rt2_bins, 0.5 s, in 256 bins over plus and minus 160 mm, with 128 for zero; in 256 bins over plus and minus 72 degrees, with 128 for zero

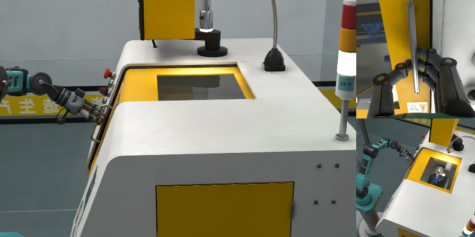R 354 475 1169, 83 -2 -56, 2 100 0, 0, tips 0 -10 120, 19 7 122, 0 5 122, -19 0 120. Camera 529 -1418 1871, 5 94 -35, 100 -5 -1

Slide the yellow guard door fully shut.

0 128 128 128 128 128 128 186 128 118 130 128 138 129 128 140 129 128 142 130
